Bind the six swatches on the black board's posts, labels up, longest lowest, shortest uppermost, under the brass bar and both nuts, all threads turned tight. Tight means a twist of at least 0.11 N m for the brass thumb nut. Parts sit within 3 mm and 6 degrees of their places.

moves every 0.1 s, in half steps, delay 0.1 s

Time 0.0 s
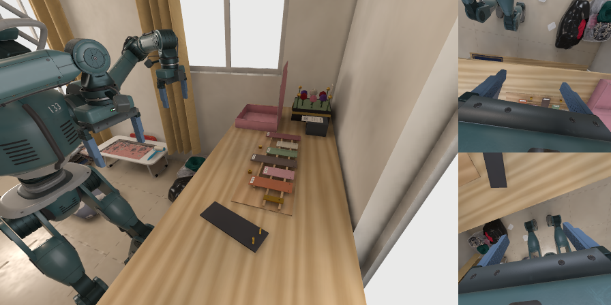C533 R431566360499600500456499410110e379523307 L444564450500600501543500590110e396520506

hold
B502502499
B506506497
B512511495
B518517492
B523522489
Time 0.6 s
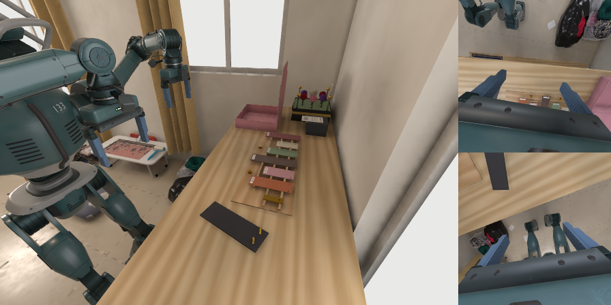C533 R435566360500600500455500411110e381523308 L449563450500600501544500590110e401520507

B528527487
B531530486
B534532484
B536534483
B537535483
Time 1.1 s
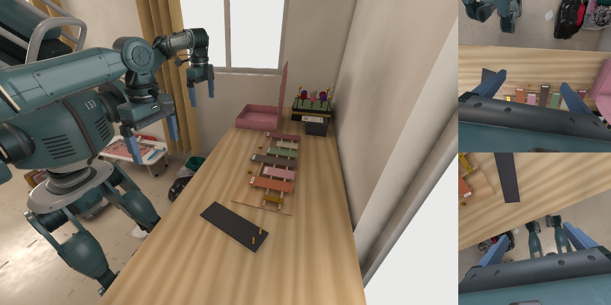C533 R455566361499600500450499413110e397523312 L474563450500600501549500587110e426520509

B536535484
B535533484
B532530485
B529527486
B525524488
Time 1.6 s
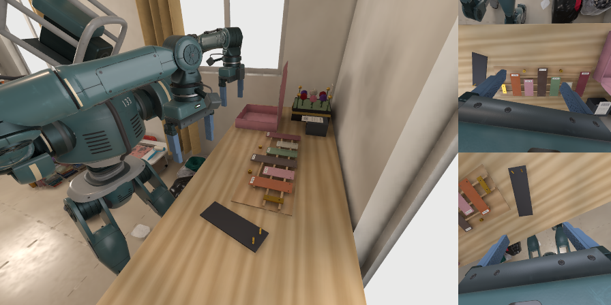C533 R478566361499600500445499417110e418523316 L502564449500600501554500584110e459520511

B520520491
B515514493
B509508496
hold
hold
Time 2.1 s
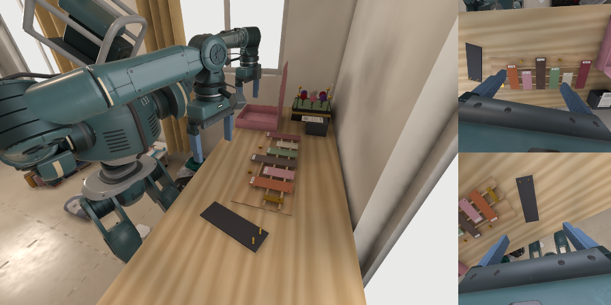C533 R488566361499600500443499418110e428523317 L515564448500600501557500582110e476520511

hold
hold
hold
hold
R496500498
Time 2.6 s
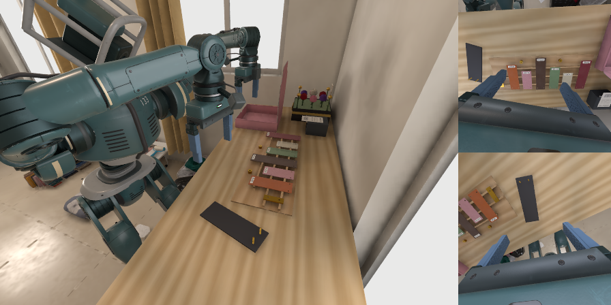C533 R488566361499600500443499418110e428523317 L515564448500600501557500582110e476520511

R479500485
R458500469
R435500452
R418500439
R411500434e415506434
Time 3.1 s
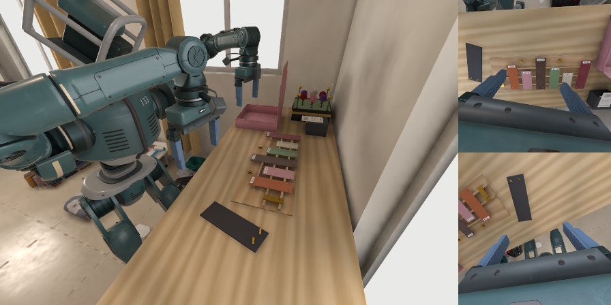C533 R477566353500600500443500418110e421523309 L515564448500600500557500582110e476520511

R411500434e410508440
R409500434e406514446
R409500434e405520452
R409500434e401524459
R409500434e398528467
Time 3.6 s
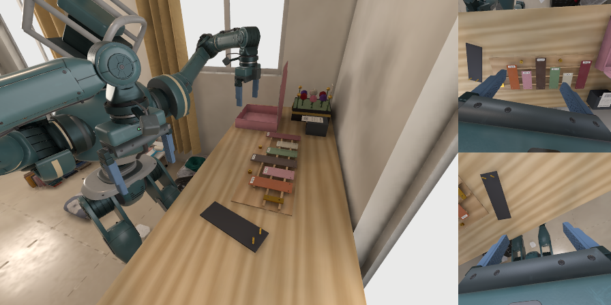C533 R452566335500600500443500418110e396527293 L515564448500600500557500582110e476520511

R411500436
R416500438
R432500450
R454500467
R479500483
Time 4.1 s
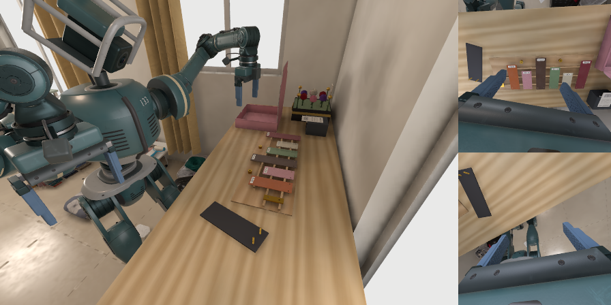C533 R431566320500600500443500418110e370536286 L515563448500600501557500582110e476521511

R494500494
hold
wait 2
L502500500
L508502499500498496500
L514504501497498492500
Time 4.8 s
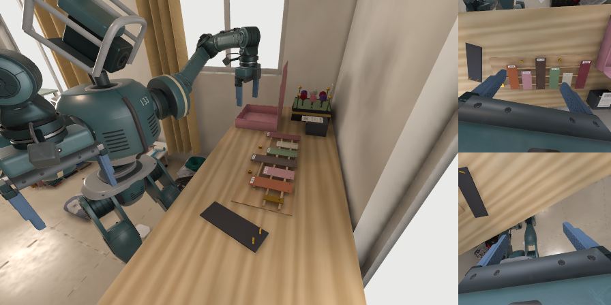C533 R429566319499600500443500418110e367537286 L515564448500600501557499582110e476520511

L522506501497498490500
L530506500497496486500
L538506501495494480500e496506506
L546506501494496476500e495508510
L552506502494496474500e499510508
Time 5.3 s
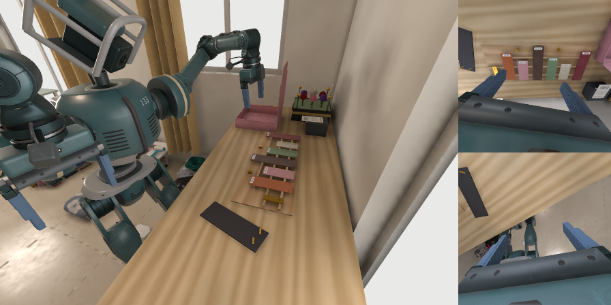C533 R429566319499600500443500418110e367537286 L523565448514599497553495585110e476522512

L558506502492496472500e499514510
L564502502492496468500e497514510
L568498501492498464500e499518510
L572492499491500460500e499522512
L572486497491502459500e499522512
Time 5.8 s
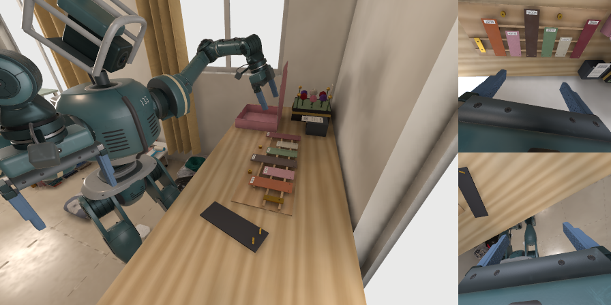C533 R429566319499600500443500418110e367537286 L540566449542590491548486587110e475526515

L572482495491504457500e499522512
L572474493493508454500e499522512
L568466491493510452500e499524512
L563458490495512450500e501526512
L559450486496516448500e501526510
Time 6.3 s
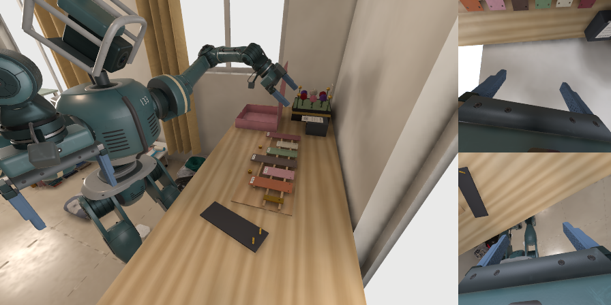C533 R429566319499600500443500418110e367537286 L560559447574564481545473585110e475532518

L551446481498518448500e503524508
L539442477500522448500
L526442470504526448500
L516446463506528447500
L503454456511530449500
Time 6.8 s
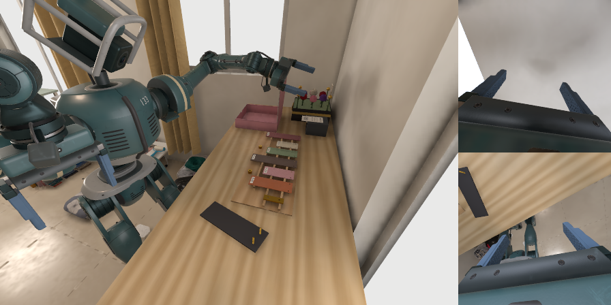C533 R429566319499600500443500418110e367537286 L571544441590523463544451575110e476539520

L489460449515534451500e506522502
L476470445519536453500e504516502
L468484444523538454500e506520502
L462496440527538456500e510528501
L458510443531538458500e514530497
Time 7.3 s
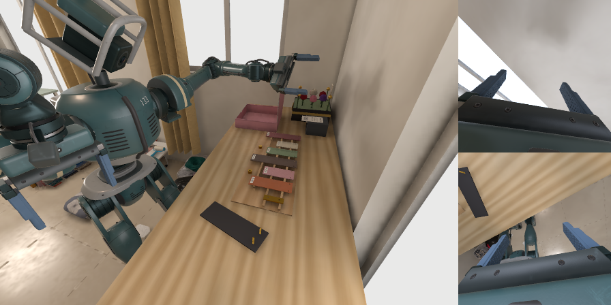C533 R429566319499600500443500418110e367537286 L566536426576494435537422550110e478546521

L454526445535538460500e512526497
L452542449540536463500e512520497
L451558453542536467500e512516495
L453572461546534469500e512516495
L460580469548532471500e516520493
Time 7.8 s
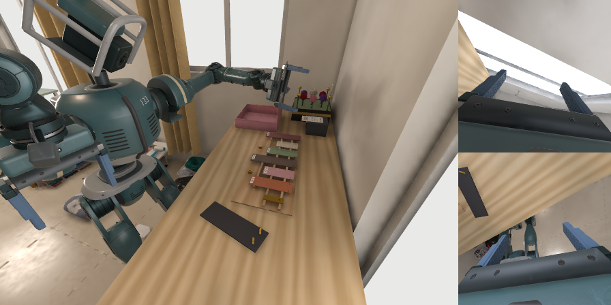C533 R429566319499600500443500418110e367537286 L553547412546501411516402507110e481552520

L467590480550528475500e514516493
L473596490551526477500e516516493
L478600499553524476500e514514493
L487598509553520478500e515512491
L495594520553516480500e515510491
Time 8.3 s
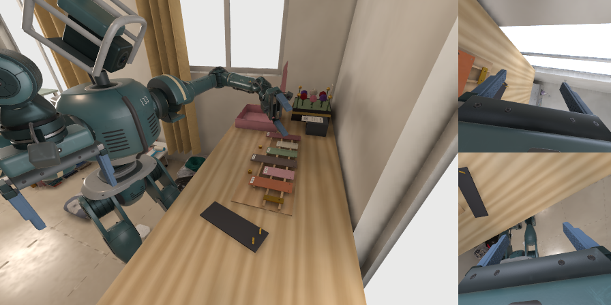C533 R429566319499600500443500418110e367537286 L545573409527536411489409460110e485556518

L504588530553514480500e513510491
L510582535551510483500e513510491
L515574539549506483500
L519564543545504483500
L523556547543504485500
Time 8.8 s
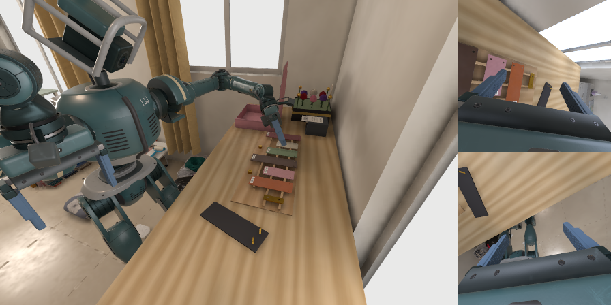C533 R429566319499600500443500418110e367537286 L547595418528570434470441425110e488559515

L525546546541502485500
L525536544539500485500
L525528544535498488500
L523522541531498488500
L523518537527496488500e508500495
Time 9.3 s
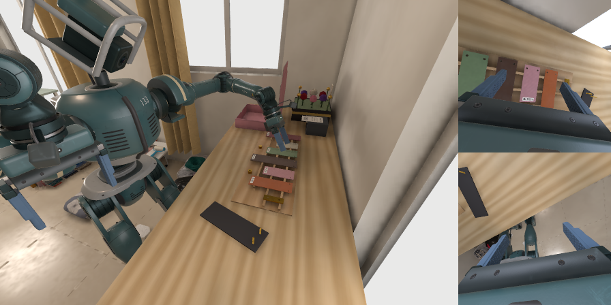C533 R429566319499600500443500418110e367537286 L554606431537585462463476410110e491561513

L520512533523496490500e508498495
L518506527519498491500e506500498
L514506523516498493500e506502498
L509502517512498495500e504500498
Re500500502 L507500512508498495500e502496498
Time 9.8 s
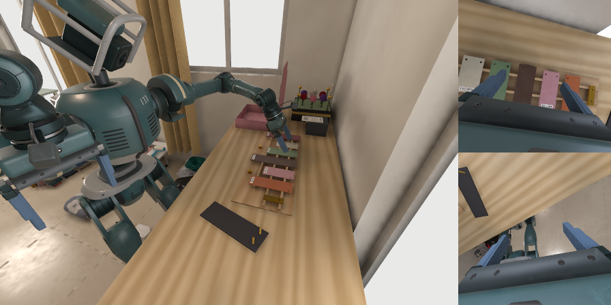C533 R429566319499600500443500418110e367537286 L558609439545587480465497407110e492561512

L504502506506498498500
hold
hold
hold
L500512500500502500460
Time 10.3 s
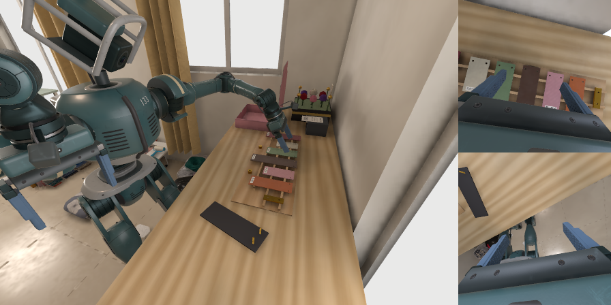C533 R429566319499600500443500418110e367537286 L559609440546587483466500406110e493561511

L500528500500502500460
L498544500498500500460
L498550498
L498542500
L498530500
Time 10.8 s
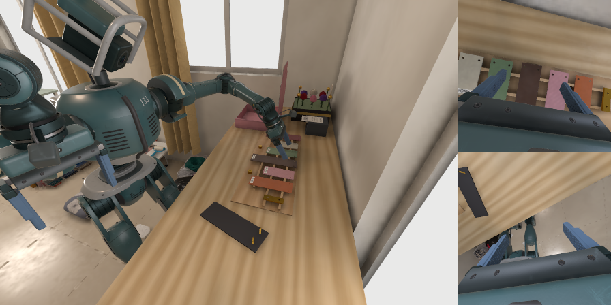C533 R429566319499600500443500418110e367537286 L559619440546587482465499406109e493562511

L500514500500500498460
L500504500
hold
hold
hold
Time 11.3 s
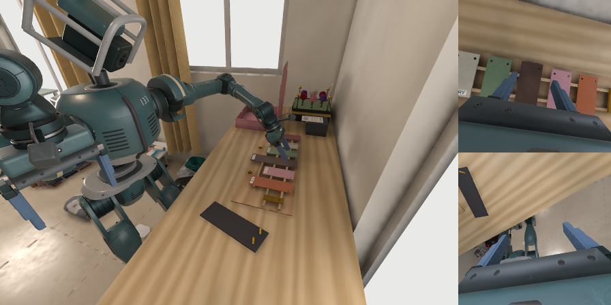C533 R429566319499600500443500418110e367537286 L559622440547586482465500406065e493562511

hold
hold
L502518504
L503536508500498502500
L503544508502496502500
L502542506
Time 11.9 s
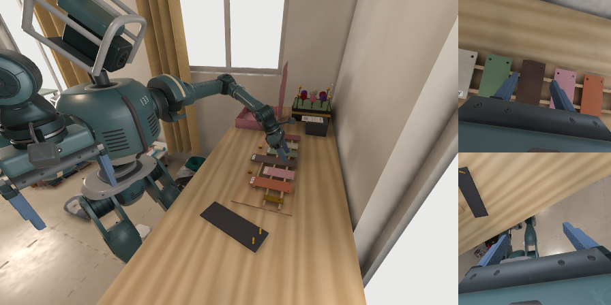C533 R429566319499600500443500418110e367537286 L559626441547587483466500406065e493563511

L500534502
L500524502
L500512502
hold
hold
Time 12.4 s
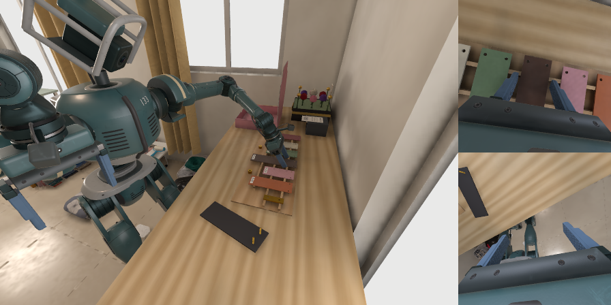C533 R429566319499600500443500418110e367537286 L560633442547587484467500406065e494565510

L500500500
hold
hold
hold
L500500500500500502488
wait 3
L500488500
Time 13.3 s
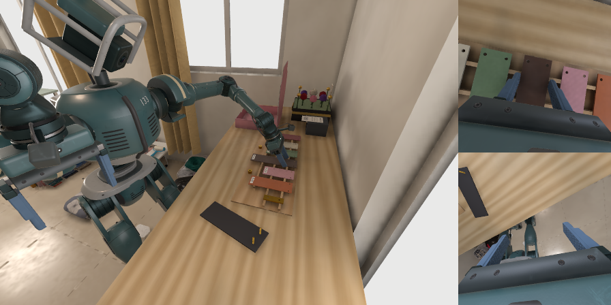C533 R429566319499600500443500418110e367537286 L560633442546587484467500406057e495565510

L500468500500500500493
L493450490500500498504
L482440473500502498500
L469450452500504500500
L453476431500508502500
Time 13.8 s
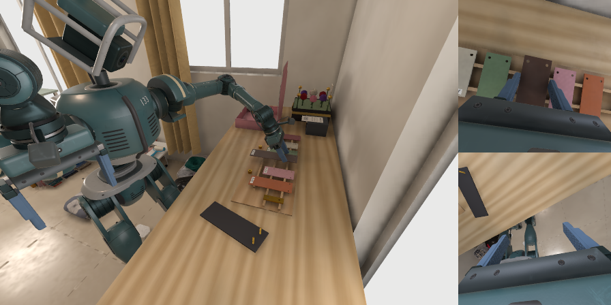C533 R429566319499600500443500418110e367537286 L558624439547587484466501406057e494563511

L444496418500510500500e532510468
L440502412498510500500e535512460
L442500414498510500500e537516453
L440504416500510502500e540516443
L440504414500510500500
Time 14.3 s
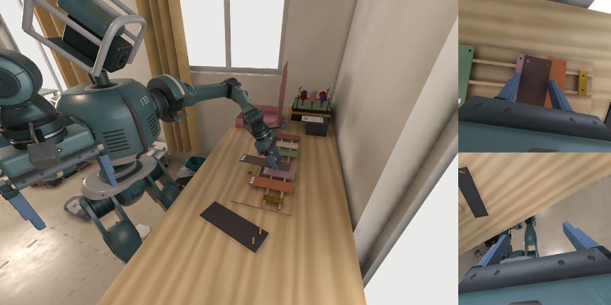C533 R429566319499600500443500418110e367537286 L543621418545587480458500409057e502566501

L440502412498512500500
L440502416498510500500
L440502416500510500500
L442500414500510500500
L440502414498510502500e524514408
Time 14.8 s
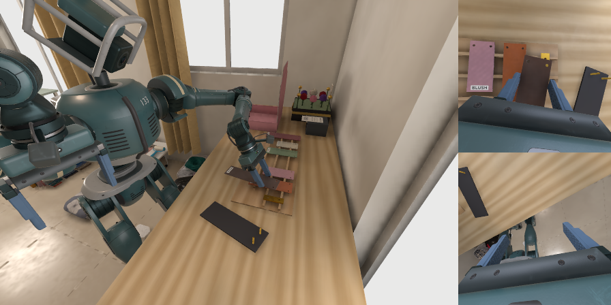C533 R429566319499600500443500418110e367537286 L527622395543587475450500414057e512572482

L440502416498510502500
L440502416500510500500
L440502418500510500500
L442502420500510500500
L451500431500508500500
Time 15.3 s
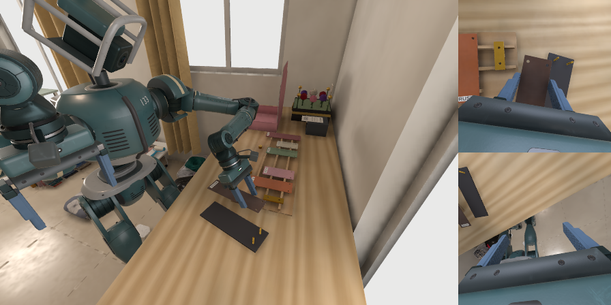C533 R429566319499600500443500418110e367537286 L511622371540587471442500419057e517577456

L465500450500506500500e494500440
L480500471498504500500
hold
hold
L500500500
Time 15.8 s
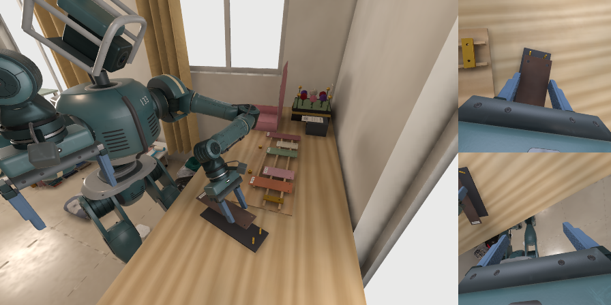C533 R429566319499600500443500418110e367537286 L503622360539587469438500422057e516578443

hold
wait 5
L510508493
L519516487
L523522484
L523522482
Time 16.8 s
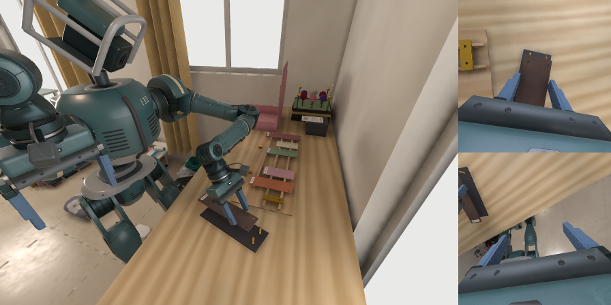C533 R429566319499600500443500418110e367537286 L505624358539587469438500422057e515578442

L517518487
L511514491
L506508496
L502504498
L500502500
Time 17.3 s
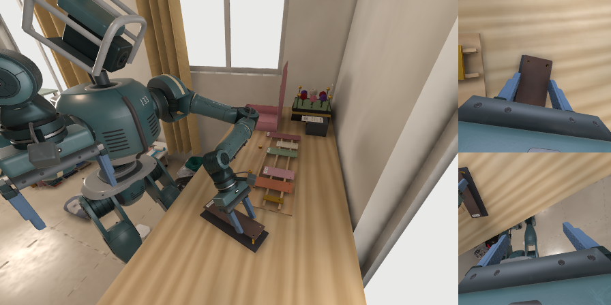C533 R429566319499600500443500418110e367537286 L509629355539587469438500422057e515580441

L500502502
L500502502
L498502502
L498504500502500500500
L500504498
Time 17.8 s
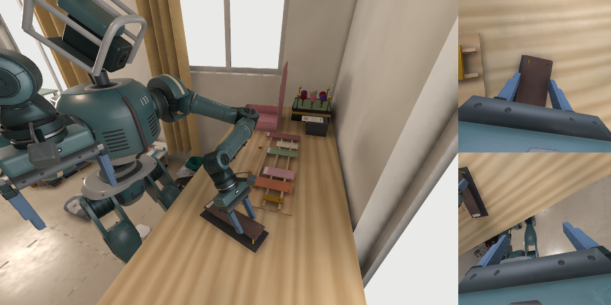C533 R429566319499600500443500418110e367537286 L509629355539587469438500422057e515580441

L502504498
hold
hold
L500502502
L500504502
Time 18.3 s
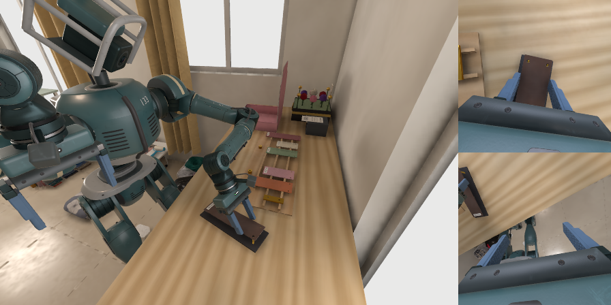C533 R429566319499600500443500418110e367537286 L509630355539587469438500422057e514581441

L500506500
L500514500
L500522500
L498528502
L500522500
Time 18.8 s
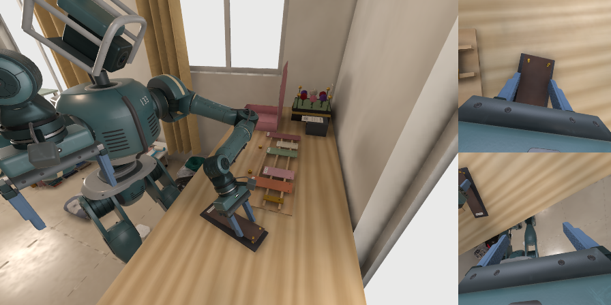C533 R429566319499600500443500418110e367537286 L509633355539587470438500422057e514582441

L500512498
hold
L500500500
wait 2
L500500500500500500510
L500500500500500500508
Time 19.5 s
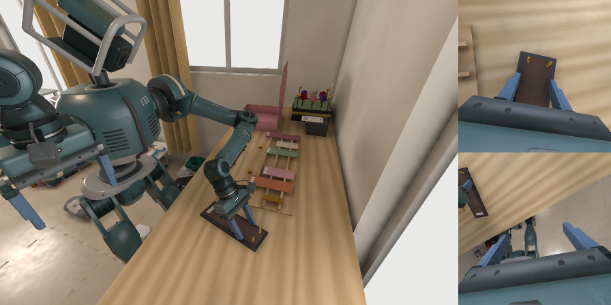C533 R429566319499600500443500418110e367537286 L509636355539587470438500422057e514583441

hold
hold
L500486502
L502464504
L511452521500498500500
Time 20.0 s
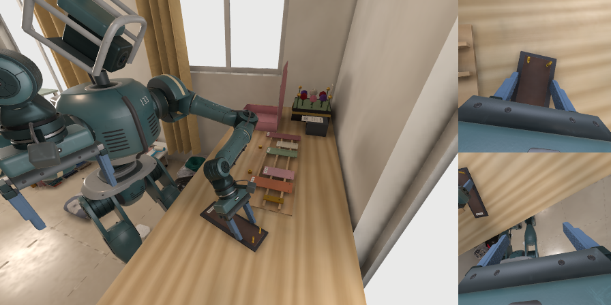C533 R429566319499600500443500418110e367537286 L509635355539587470438500422065e514583441

L530458552500496500500
L543472579500494500500e514474585
L548488593500494500500e507478600
L551498597500494500500e497482608
L551502597500494500500
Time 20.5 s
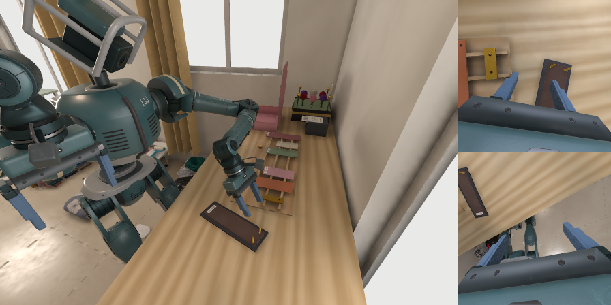C533 R429566319499600500443500418110e367537286 L518625371540587471441500419065e517577458

L553502599500494500500
L553502601500494500500
L553502601502494500500
L553500599502492500500
L551500599500492500500
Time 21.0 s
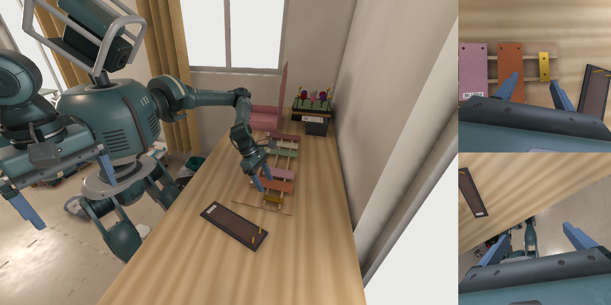C533 R429566319499600500443500418110e367537286 L531626398541587473446500416065e510572487

L551502599500494500500
L553500601502494498500
L553500599502494498500
L551502601500494500500
L551502601500492500500
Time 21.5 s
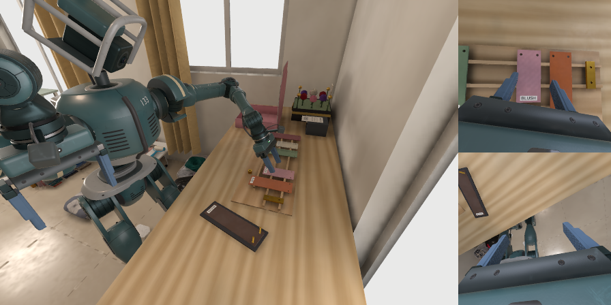C533 R429566319499600500443500418110e367537286 L545626425544587476451500413065e497565507

L551500601500492500500
L551500599500494500500
L551500599502494500500
L551500599502494500500
L551500599500494500500
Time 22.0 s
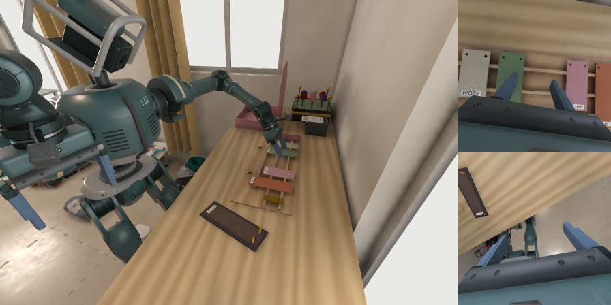C533 R429566319499600500443500418110e367537286 L559626453545587478457500410065e486559517

L551500601500492500500
L549502599502492500500e492502507
L549502599502494500500
L551500599500494500500
L549500597500494500500
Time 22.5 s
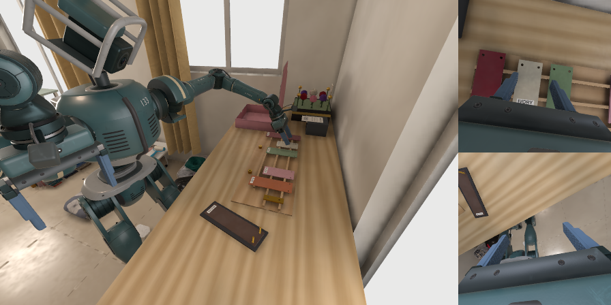C533 R429566319499600500443500418110e367537286 L573626480546587481462500407065e482558519

L542502581502494500500
L530502560502496500500
L516500535
L507500516
hold
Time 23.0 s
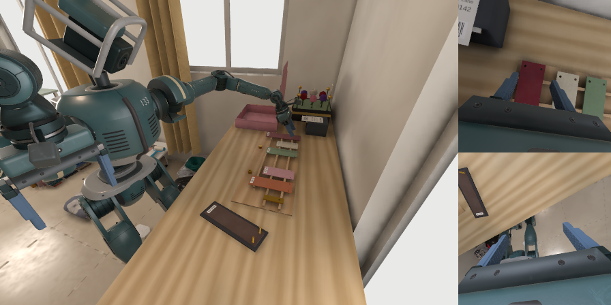C533 R429566319499600500443500418110e367537286 L582625499547587483466500406065e485560517

hold
hold
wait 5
L498500500
hold
hold
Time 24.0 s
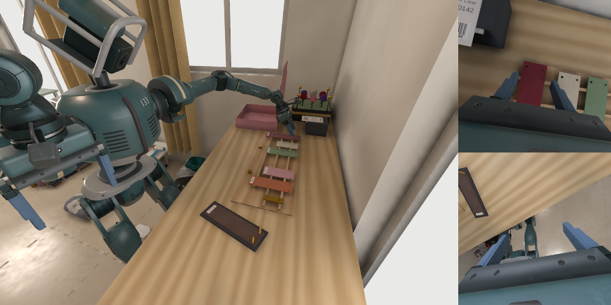C533 R429566319499600500443500418110e367537286 L582626500547587483466500406065e485560517

hold
L496518502500498500500
L494534504500496500500
L496534502
L498526500
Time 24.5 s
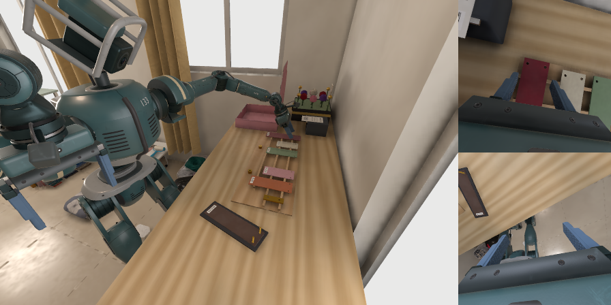C533 R429566319499600500443500418110e367537286 L582630500547587484468500405065e486560517

L498516500
hold
hold
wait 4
L500500500500500500488
hold
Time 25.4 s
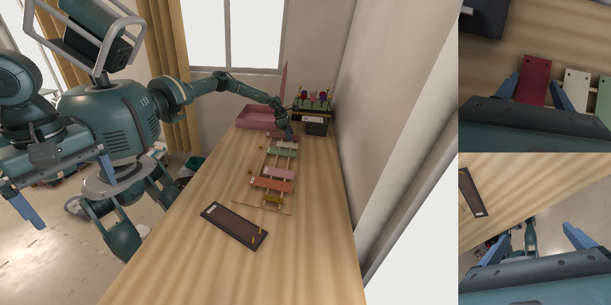C533 R429566319499600500443500418110e367537286 L581633500547587484468500405065e486560517

hold
L500500500500500500493
L500486500
L500464498
L489452479
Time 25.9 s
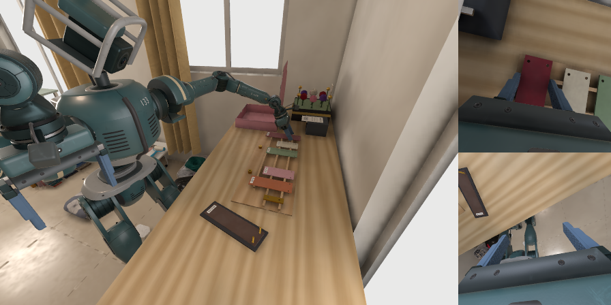C533 R429566319499600500443500418110e367537286 L581632500547587484468500405057e486560517

L472458446500504500500
L459472423500506500500
L452490409498506500500
L447500403498508500500
L447502403500508500500
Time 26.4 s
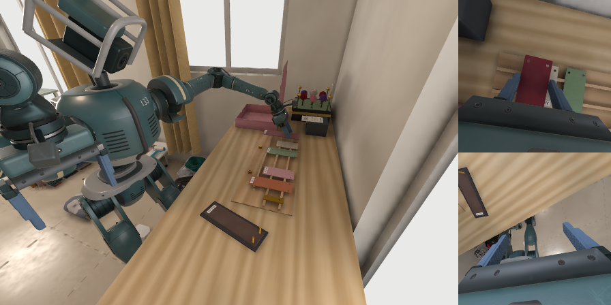C533 R429566319499600500443500418110e367537286 L573623485547587483465500406057e481556520

L447502403500506500500
L449502403498506500500
L447504401498508502500
L447504403498506502500
L447502401498506500500
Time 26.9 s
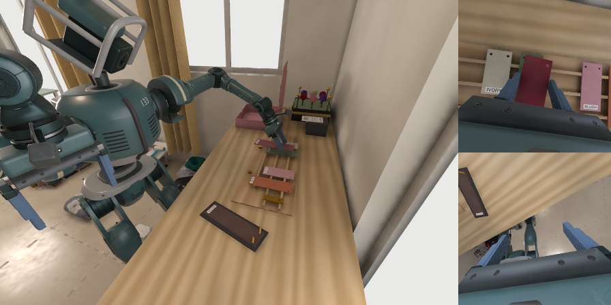C533 R429566319499600500443500418110e367537286 L559624458545587480459500409057e483557519

L447502401500506500500
L447502401500508500500
L447502403498508500500
L445502403498506500500
L447502403500506500500e552532444
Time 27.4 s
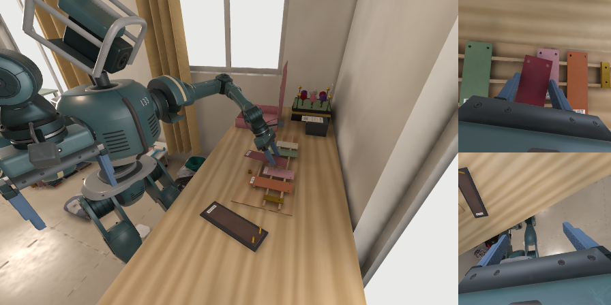C533 R429566319499600500443500418110e367537286 L544625432544587476453500412057e492564512

L447502401500506500500
L447502401498506500500
L445504403498508502500
L445502403500508502500
L445502403500506500500
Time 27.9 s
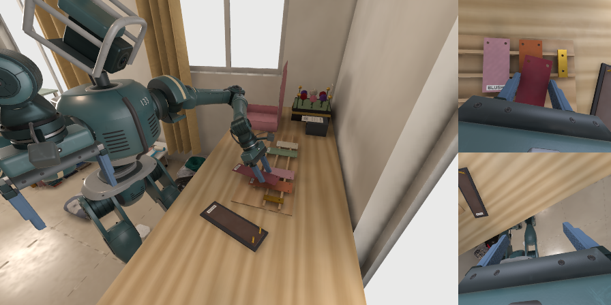C533 R429566319499600500443500418110e367537286 L530626405542587473447500415057e506574494

L445502403500506500500e533532398
L445502403500506500500e527524394
L447502403498506500500e517524391
L445502403498508500500e509522391
L445502405500508500500e501518394
